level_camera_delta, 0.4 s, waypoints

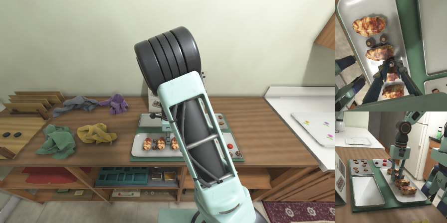R 3 637 453, 0 100 0, 0 0 100, 24. Base. Camera 1569, 0 68 73, 100 0 0

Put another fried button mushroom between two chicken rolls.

R500510500500500500515 B500500500
